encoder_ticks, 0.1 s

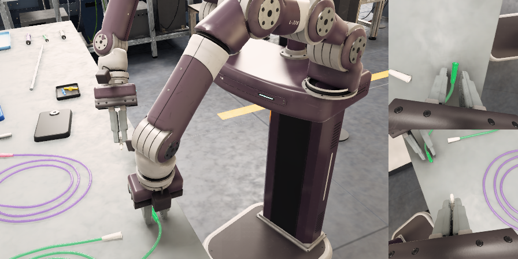R joints -1 25 22 102 73 29 57, 504 -74 95, 30 48 -83, 85 -52 1, 8. L joints -2 56 5 75 -160 -48 -120, 549 117 17, -5 -25 -97, -95 30 -3, 24. Torso joints 700. Base. Camera 839 616 570, -54 -66 -53, -76 65 -4
2033,2338,2301,3212,2878,2381,2700,8,2028,2688,2106,2905,229,1505,682,24,700,0,0,2048

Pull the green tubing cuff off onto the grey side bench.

2120,2291,2324,3253,2893,2379,2667,0,2021,2693,2100,2896,207,1492,710,30,700,0,0,2048
